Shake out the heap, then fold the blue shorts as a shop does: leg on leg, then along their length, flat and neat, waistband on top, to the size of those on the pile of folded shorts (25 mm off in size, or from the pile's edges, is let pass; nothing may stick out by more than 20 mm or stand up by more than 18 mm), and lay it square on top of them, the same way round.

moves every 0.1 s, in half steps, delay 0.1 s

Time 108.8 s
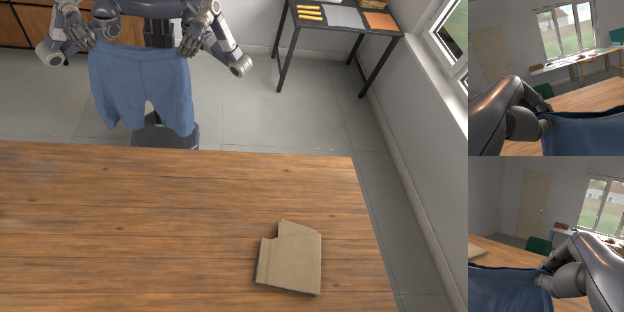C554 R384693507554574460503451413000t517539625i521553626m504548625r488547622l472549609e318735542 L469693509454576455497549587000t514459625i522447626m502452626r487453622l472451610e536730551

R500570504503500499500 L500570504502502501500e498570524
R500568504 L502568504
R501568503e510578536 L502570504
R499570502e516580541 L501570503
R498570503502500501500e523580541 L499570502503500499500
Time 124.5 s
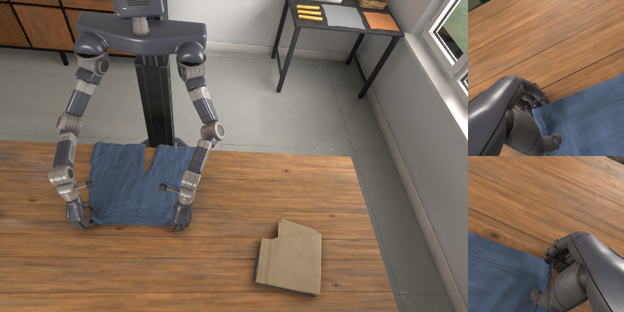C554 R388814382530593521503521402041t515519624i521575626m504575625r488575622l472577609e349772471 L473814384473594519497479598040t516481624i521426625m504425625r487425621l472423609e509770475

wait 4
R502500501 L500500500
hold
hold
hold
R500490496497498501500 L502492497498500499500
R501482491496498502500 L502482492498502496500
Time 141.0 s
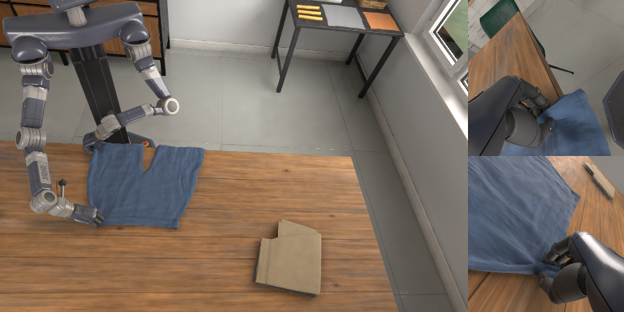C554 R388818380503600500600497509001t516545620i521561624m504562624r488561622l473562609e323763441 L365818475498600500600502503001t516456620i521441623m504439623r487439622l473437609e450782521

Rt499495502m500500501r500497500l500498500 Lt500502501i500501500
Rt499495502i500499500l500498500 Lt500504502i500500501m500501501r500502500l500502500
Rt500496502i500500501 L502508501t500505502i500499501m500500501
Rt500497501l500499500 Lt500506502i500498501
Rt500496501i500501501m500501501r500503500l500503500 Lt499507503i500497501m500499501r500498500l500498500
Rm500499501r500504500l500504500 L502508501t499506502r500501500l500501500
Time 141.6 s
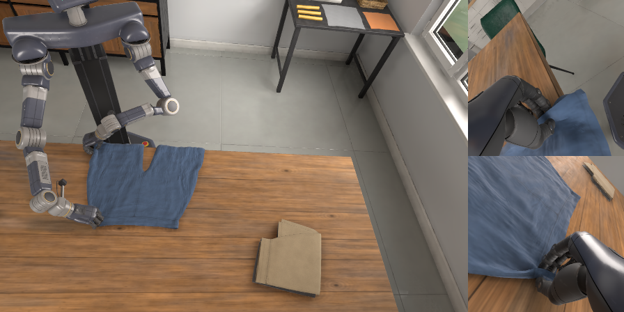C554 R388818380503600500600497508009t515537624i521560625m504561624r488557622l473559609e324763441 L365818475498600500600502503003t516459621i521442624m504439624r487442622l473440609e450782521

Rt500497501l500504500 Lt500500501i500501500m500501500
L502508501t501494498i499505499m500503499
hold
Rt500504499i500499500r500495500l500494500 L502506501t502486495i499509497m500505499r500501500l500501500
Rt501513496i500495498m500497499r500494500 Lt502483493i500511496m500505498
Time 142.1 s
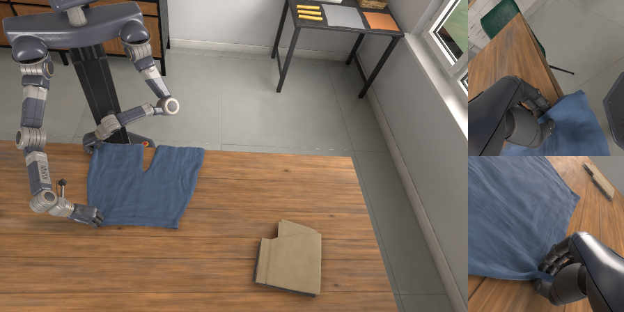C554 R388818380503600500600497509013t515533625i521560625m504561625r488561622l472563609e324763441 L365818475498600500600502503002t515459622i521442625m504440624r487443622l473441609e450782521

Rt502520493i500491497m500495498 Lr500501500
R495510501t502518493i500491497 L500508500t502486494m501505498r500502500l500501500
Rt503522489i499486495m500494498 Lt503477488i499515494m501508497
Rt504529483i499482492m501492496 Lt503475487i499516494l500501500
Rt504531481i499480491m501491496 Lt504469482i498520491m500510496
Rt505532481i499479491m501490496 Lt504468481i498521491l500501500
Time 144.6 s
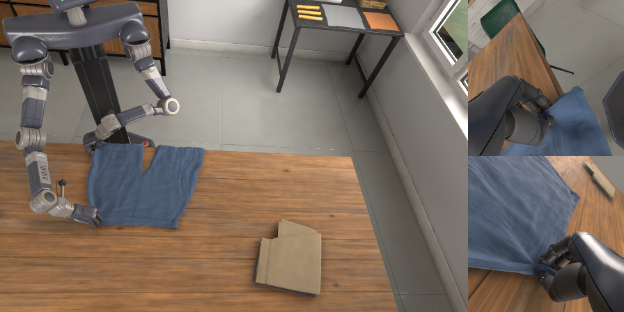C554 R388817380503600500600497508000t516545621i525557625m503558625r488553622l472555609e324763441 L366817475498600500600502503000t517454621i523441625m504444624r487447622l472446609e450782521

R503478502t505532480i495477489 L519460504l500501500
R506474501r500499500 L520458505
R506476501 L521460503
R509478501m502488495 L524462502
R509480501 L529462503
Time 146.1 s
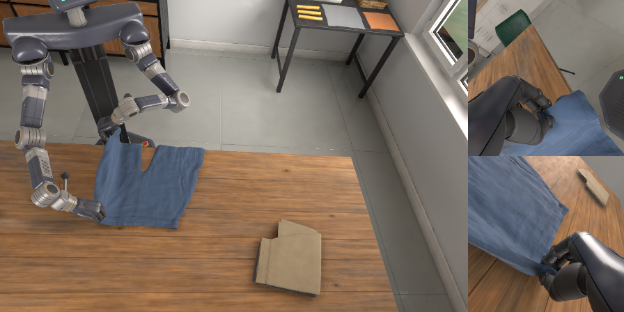C554 R395803380502600500600498508000t514546621i521558625m503557625r488552622l472554609e326758438 L390788475497600500600503503000t517454621i523441626m504444624r487448622l472447609e463773523

R514482504 L541478505500500504500
R514484504499502502500 L539480504t504468480
R514486504 L535482504501500503500
R511488502499500502500 L529486503501500503500m500511495
R506492501501500503500 L521490503501500503500i496525488
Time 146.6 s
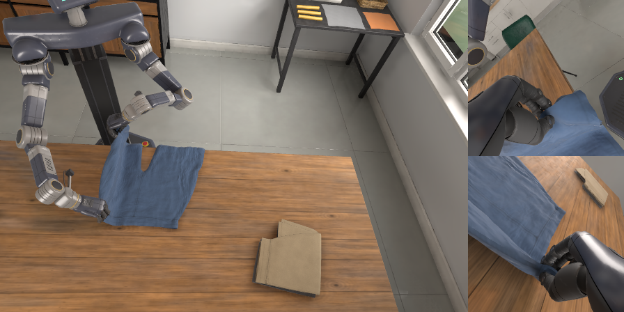C554 R399799380500600500600500507000t514546621i521558625m503557625r488552622l472553609e329756437 L400783476493600500600507503000t517454621i523441626m504444624r487448622l472447609e467772528

R503494502 L511494502m501511495
Lr500501500
Lt504468480i496526488
L498500503
hold
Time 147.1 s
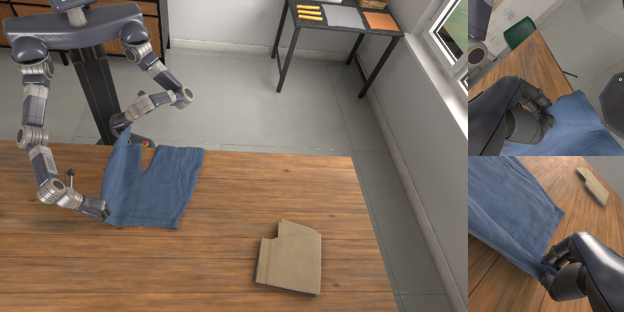C554 R400798380499600501600501507000t514546621i521558625m503557625r488552622l472553609e330754437 L403782475492600500600508503000t517453621i523441626m504446624r487449622l472447609e468771529

Ll500501500
hold
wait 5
B500501500
B501502500
B501503500
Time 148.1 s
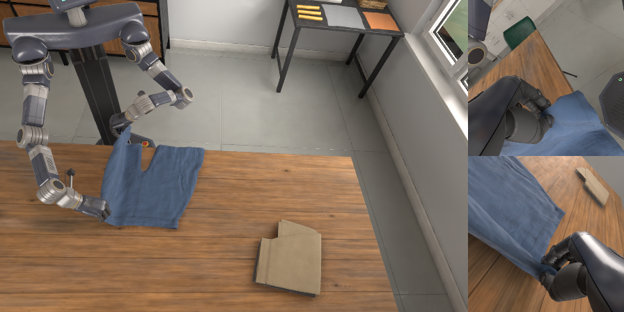C554 R400799380499600501600501507000t514546621i521558625m503557625r488552622l472553609e330754437 L403782476492600500600508503000t517453621i522440626m504446624r487449622l472448609e468771529

B502504500
B502504500
B503505500
B503506500
B503508500
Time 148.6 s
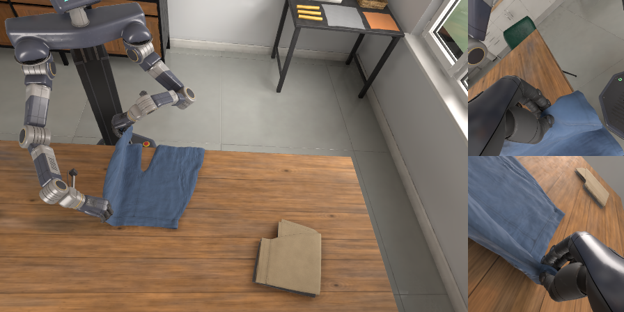C554 R403799380499600501600501507000t514546621i521558625m503557625r488552622l472553609e333754437 L405782476492600500600508503000t517453621i522440626m504446624r487449622l472448609e470771529

B504509500
B504509500
B504509500
B505510500
B506511500
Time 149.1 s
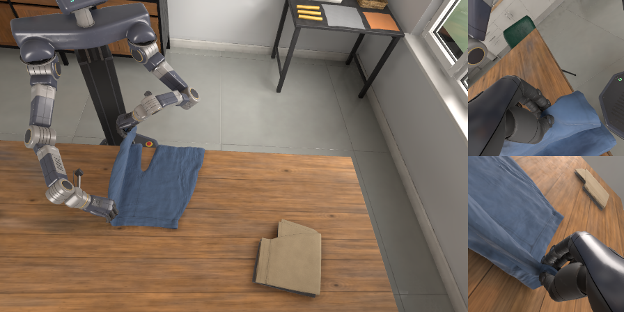C554 R408799381499600501600501507000t514546621i521558625m503557625r488552622l472553609e338754437 L410782476492600500600508503000t517453621i522440626m504446624r487449622l472448609e475771529

B505512500
B505513500
B506513500
B507514500
B506514500
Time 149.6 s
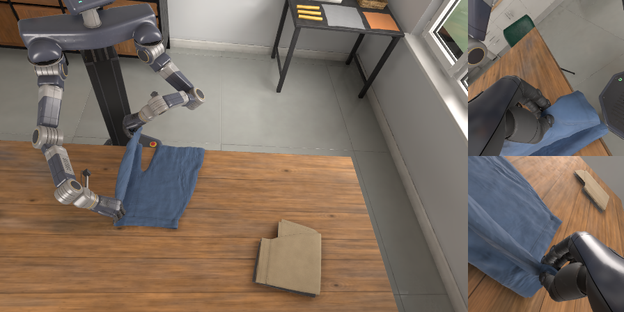C554 R415798381499600501600501507000t514546621i521558625m503557625r488552622l472553609e345754437 L417782476492600500600508503000t517452621i522440626m504445624r487449622l472448609e482771529

R499500502 Li498528487 B506514500
B507514500
B507515500
B507516500
B507516500
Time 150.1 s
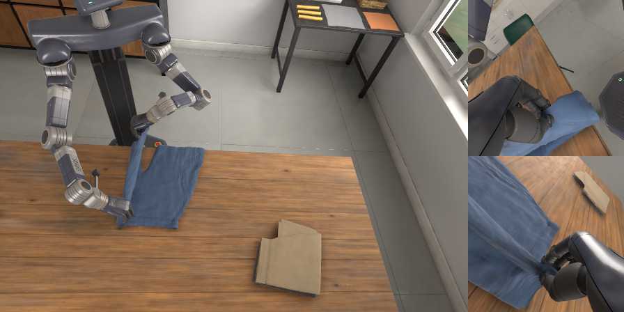C554 R424799381499600501600501507000t514546621i521558625m503557625r488552622l472553609e354755438 L426782477492600500600508503000t517452621i521440626m504445624r487449622l472448609e491771530

B507515500
B507515500
Lr500501499 B507515500
B507515500
Lm501511495 B507515500
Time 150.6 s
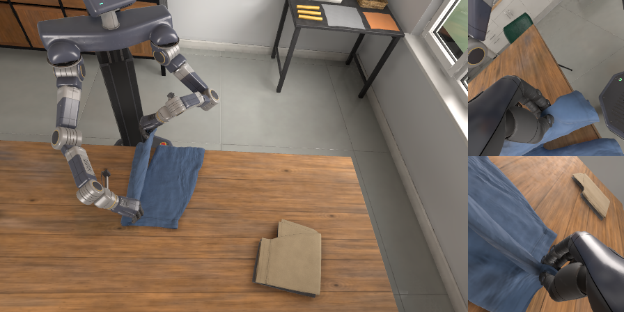C554 R433799382499600501600501507000t514546621i521558625m503557625r488552622l472553609e363755438 L435782477492600500600508503000t517452621i521440626m504445624r487449622l472448609e501771530

B507515500
B507515500
B506515500
B506514500
B506513500
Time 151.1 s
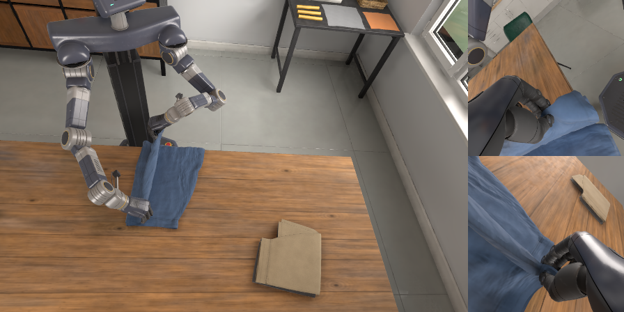C554 R442799382499600501600501507000t514546621i521558625m503557625r488552622l472553609e372755439 L445782477492600500600508503000t517452621i521440626m505445625r487449621l472448609e510771531

B506513500
B506512500
B505512500
B505511500
B505510500
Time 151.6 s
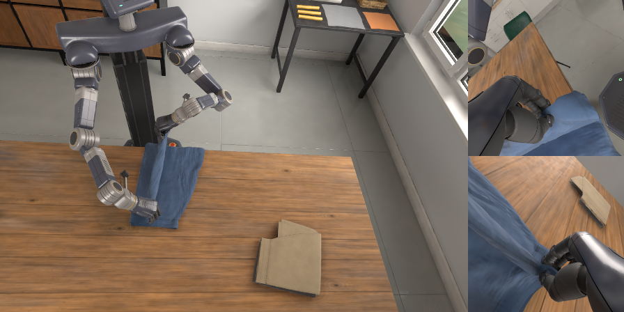C554 R450799382499600501600501507000t514546621i521558625m503557625r488552622l472553609e380755439 L452782478492600500600508503000t517452621i521440626m505445625r487449621l472448609e517771531

B504509500
B504509500
B504508500
B503507500
B502506500
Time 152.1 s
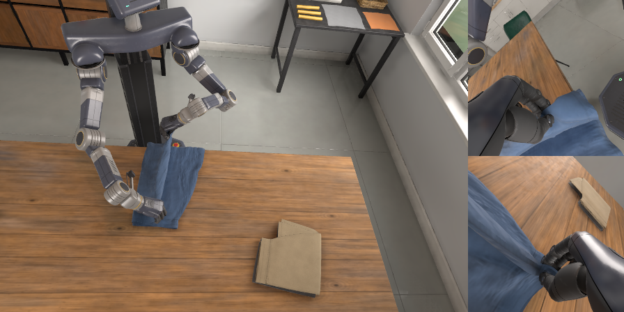C554 R455799383499600501600501507000t514546621i521558625m503557625r488552622l472553609e385755439 L458782478492600500600508503000t517452621i521440626m505445625r487449621l472448609e523772531

B502506500
B502505500
B502503500
B502502500
hold
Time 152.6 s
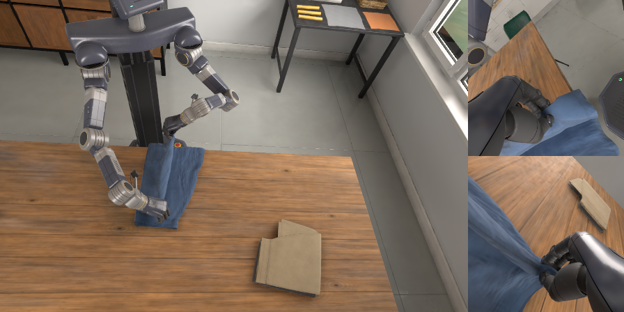C554 R459799383499600501600501507000t514546621i521558625m503557625r488552622l472553609e388755439 L461782478492600500600508503000t517452621i521440626m505445625r487449621l472448609e526772531

hold
hold
hold
hold
hold
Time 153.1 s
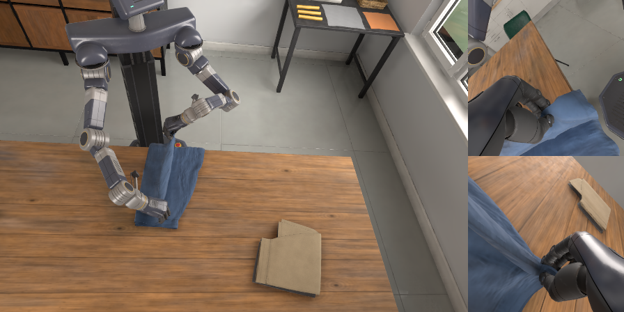C554 R459799383499600501600501507000t514546621i521558625m503557625r488552622l472553609e389755439 L461782478492600500600508503000t517452621i521440626m505445625r487449621l472448609e526772531

R498498503 L498500503 B501500500
R494498506 L494498506 B502501500
R491500508 L491498508 B504503500
R487500511 L487500511 B507504500
R486498513 L486500513 B509505499
R483498513 L483498513 B510506499
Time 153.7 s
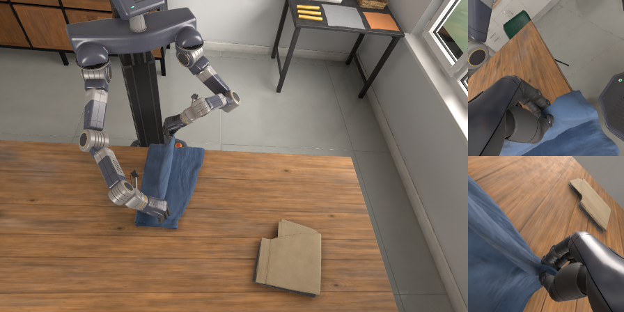C554 R459799383499600500600501507000t514546621i521558625m503557625r488552622l472553609e388757439 L461782478492600500600508503000t517452621i521440626m505445625r487449621l472448609e527772530

R479500516 L478498518 B511506499
R477498519 L476498521 B513506500
R475498520 L475500520 B513507500
R476498518 L476500518 B513508499
R477500519 L477498519 B513507499
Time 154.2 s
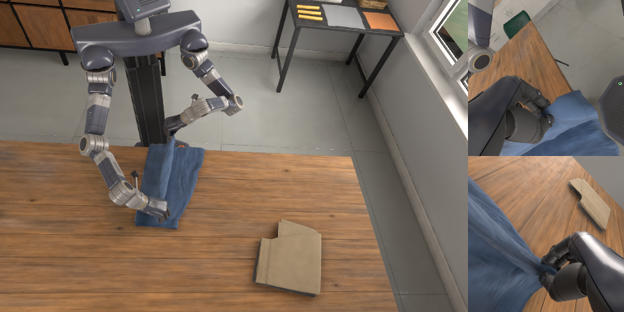C554 R459799383499600500600501507000t514546621i521558625m503557625r488552622l472553609e387762437 L461782478492600500600508503000t517452621i521440626m505445625r487449621l472448609e532774526

R477498519 L477498519 B513507500
R478498518500498500500 L477500517 B511506500
R482498515 L479500516 B510506499
R485498514 L482498515500498500500 B509505499
R487498511 L487498511 B507504500
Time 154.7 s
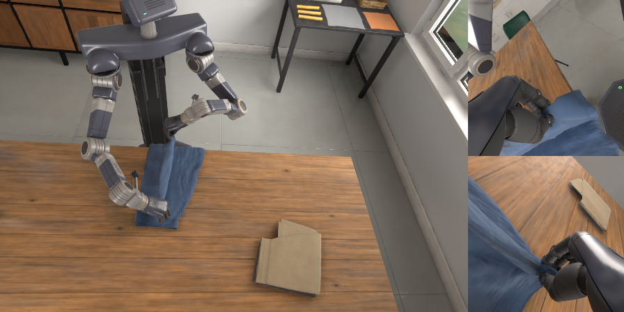C554 R459799383499600500600501507000t514546621i521558625m503557625r488552622l472553609e388766436 L461782478492600500600508503000t517452621i521440626m505445625r487449621l472448609e536775521

R492498507 L492498509 B505503500
R494498506 L494498506
hold
hold
hold
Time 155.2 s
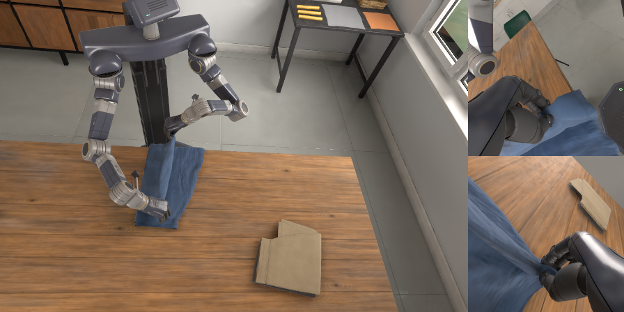C554 R459799383499600500600501507000t514546621i521558625m503557625r488552622l472553609e388768436 L461782478492600500600508504000t517452621i521440626m505445625r487449621l472448609e538776519

L501500503
hold
hold
R499498502
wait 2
R501498503500500504500 L503500502500500504500
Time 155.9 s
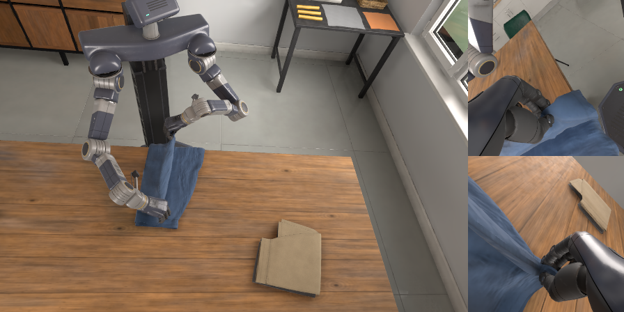C554 R459799383499600501600501507000t514546621i521558625m503557625r488552622l472553609e388767436 L461782478492600500600508504000t517452621i521440626m505445625r487449621l472448609e538776519

R503500502499500509500 L506500501500500512500
R506500501498502515500 L511502502498500520500
R506502501498502520500 L515506502498500524500
R509502501499502522500 L521510503500500528500
R507504500498504524500 L524512502499500530500
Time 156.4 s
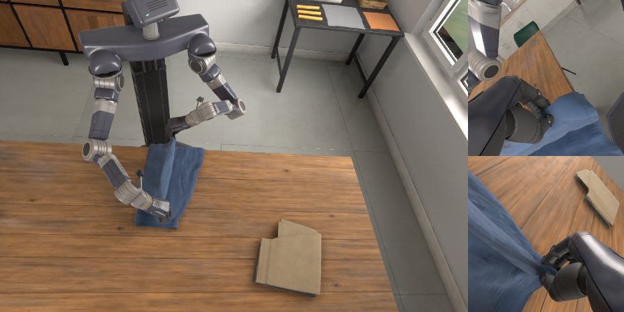C554 R460799383489599500599511506000t514546621i521558625m503557625r488552622l472553609e391765434 L463783478479598499598521503000t517452621i521440626m505445625r487449621l472448609e535781528

R509504501497502526500 L525516501498500531500t504469480
R509504501497502526500 L527518502498502531500
R510506499498502527500 L529520503498502531500
R510508499499504525500 L530522501499500530500
R512508500498504524500 L531526502499500530500
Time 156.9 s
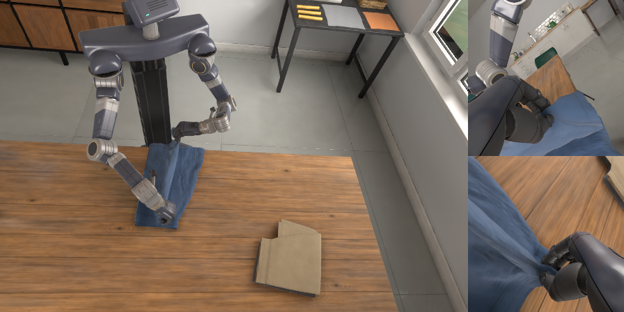C554 R461801382465594499594535504000t514546621i521558625m503557625r488552622l472553609e399758430 L469787478450587498587550502000t517452621i521440626m505445625r487449621l472448609e524791543

R510510499498502524500 L536530502500500528500
R509508501499502522500 L536530502499500525500e486506513
R509508501500504521500 L531530502499500522500e496502507
R509506501500502516500 L524526502500500516500e504498505
R506504501498500511500 L520518502500500512500e512494503
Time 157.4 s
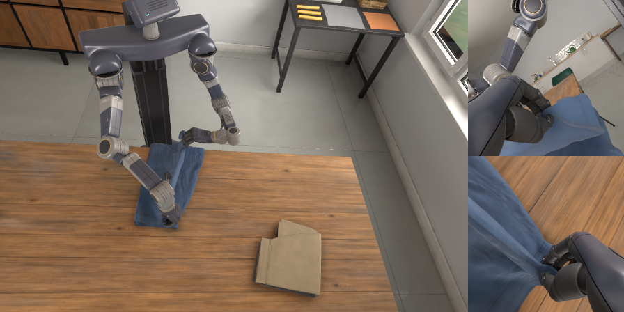C554 R463803382445584500584555500000t514546621i521558625m503557625r488552622l472553609e412751428 L478794478429571497571571502000t517452621i521440626m505445625r487449621l472448609e517794548

L511508502
hold
R497498501500500500500
hold
hold
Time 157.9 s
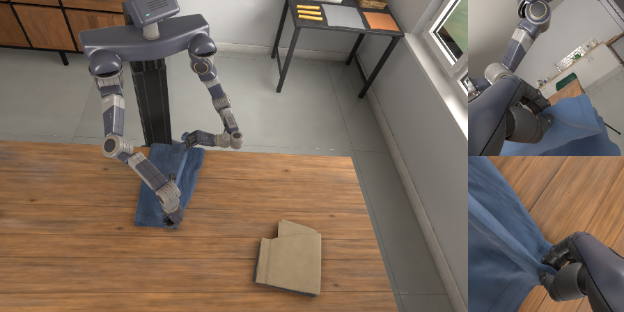C554 R464804382441581500581559500000t514546621i521558625m503557625r488552622l472553609e415749429 L480797478426567497567574502000t517452621i521440626m505445625r487449621l472448609e518793548

hold
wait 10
R499500502
R499502502 L503504502
R501504503499502502500 L508508502
R503508502 L512512503501502503500
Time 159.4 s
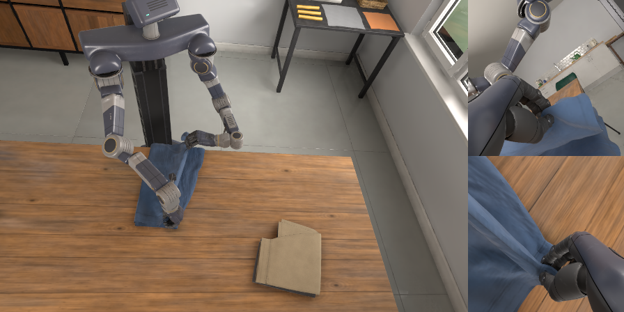C554 R464804382441581500581559500000t514546621i521558625m503557625r488552622l472553609e415749429 L481797478426567497567574502000t517452621i521440626m505445625r487449621l472448609e518793548

R503510502 L517516503e521492500
R503510502501502503500 L520520502499500502500e529486503
R503512502500502504500 L520522502499500502500e522488501
R504512500 L520524502501500503500e516492496
R503514502499502502500 L518524501
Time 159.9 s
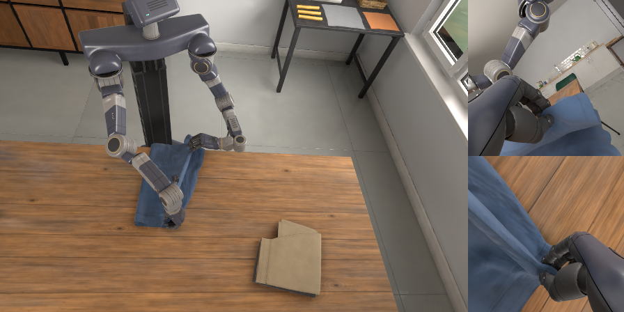C554 R466807382439579501579561499000t514546621i521558625m503557625r488552622l472553609e419749430 L485802478424565498565576502000t517452621i521440626m505445625r487449621l472448609e522791548

R503514502 L518524501
R502514501500502500500 L516522500499500497500
R502512501 L514522499500500496500
R502510501 L513520501500500496500
R501508503 L509516501
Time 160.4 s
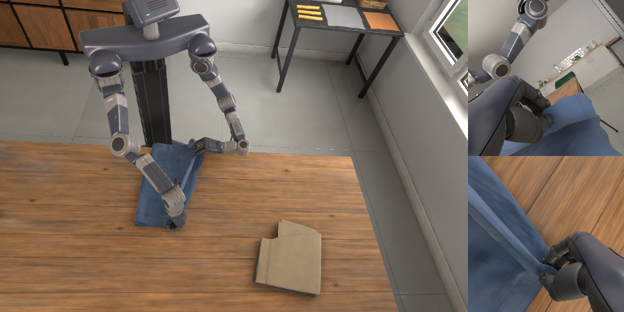C554 R467811382438579502579562498000t514546621i521558625m503557625r488552622l472553609e422749431 L490809477425566498566575502000t517452621i521440626m505445625r487449621l472448609e525790547

R499504502500502500500 L506510501499500497500
L502504501
hold
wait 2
Rt506528484i498478490m502490495r500501500l500502500 L501498503t503473483i498525489m500509495r500499500l500499500
R499496502t503510495i499491496m501499498r500508500l499507501 L502498501t501491495i499513495m500500498r500492501l499493500
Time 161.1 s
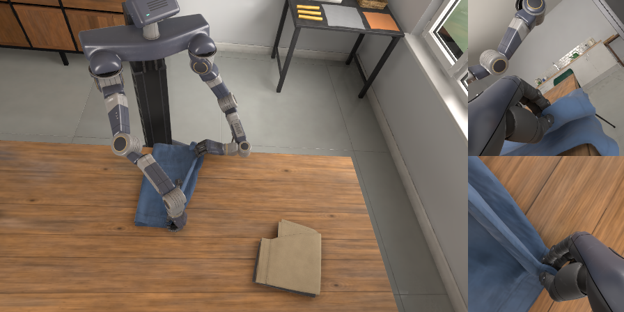C554 R467813382438579503579562497000t514546621i521558625m503557625r488552622l472553609e423749431 L492812477426567498567574502000t517452621i521440626m505445625r487449621l472448609e526790546

Rt501487502i499505499m501508500r500515500l500514500 L502498501t498514502i499498498m500490500r500485500l500489500
R498494503t500479504i498510500m500511501r500512500 L502498501t497523503i498492499m500487500r501488500l500486500
R498494503t500475504i499511500m501511501r500510500 L502498501t498526504i498491499m500487501r501491499
Rt500484502m500506500r500505500l500506500 L500498500t499516502m500493500r500495500l501492500
R501496503t500495500i500502500m500501500 L500496500t500505500i499497500m500498500
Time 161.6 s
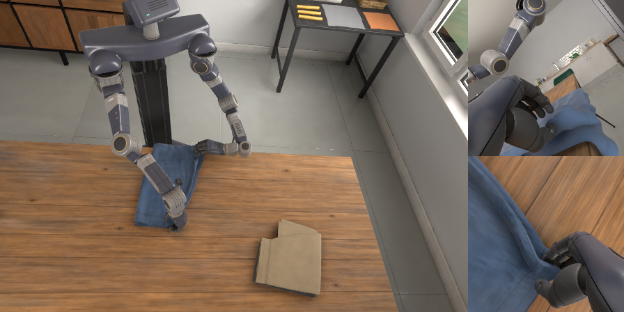C554 R468812382438579503579562497023t515529624i521567625m504567625r488565622l472567609e423748431 L493811477426567498567574502022t515471624i522434625m504433625r488435622l472434609e526789546

R499494502t500501500 L501496498t500499500m500501500l500497500
L500498500i501501500r500499500
Ri500499500
R498498503
hold
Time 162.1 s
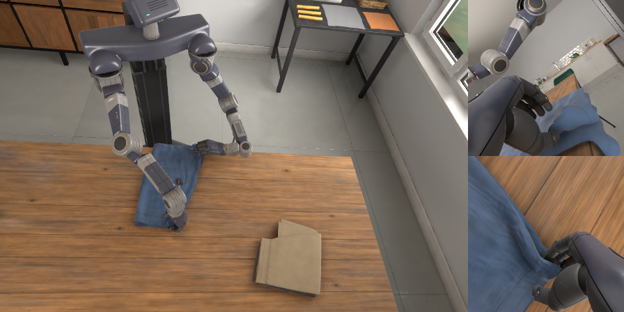C554 R468811382438579503579562497029t515525624i521569625m504568625r488569622l472570609e424748431 L493811476426567498567574502028t515475624i521432625m504432625r487431622l472429609e527789546

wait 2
R496500502
hold
R496498502
R496498502
hold
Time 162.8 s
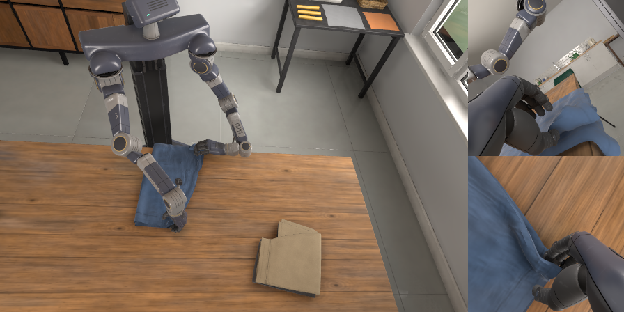C554 R468811382438579503579562497028t515525624i521568625m504568625r488569622l472570609e423748431 L493811476426567498567574502028t515475624i521432625m504432625r487431622l472429609e527789546

hold
R505498503499500495500t500499500i500501500m500501500r500501500l500501500 L509498501t500501500i500499500m500499500r500499500l500499500
R512496503499500490500 L518498501
R520494502499500486500 L528498500e531482495
R524492502498500480500 L537498500e542472494
R526490503498500476500 L540496502e537474491
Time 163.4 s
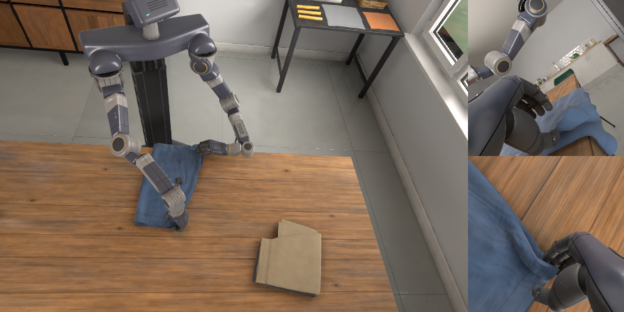C554 R471811382444583502583556497030t515524624i521569625m504569625r488569622l472571609e422749431 L497811476426567498567574502030t515476624i521431625m504431625r487430622l472428609e530787545

R526486503499500474500 L539492504e535474492
R522478501500502472500 L537482503e536472493
R520472502500504472500t500496500i500504500m500504500r500504500l500505500 L535472504t500504500i500495500m500495500r500495500l500495500e530474496
R517466503499506474500t500495500i500505500m500505500r500505500l500506500 L529466503501498498500t500505500e522480501
R514462504498508476500 L523464500500494496500e525478510
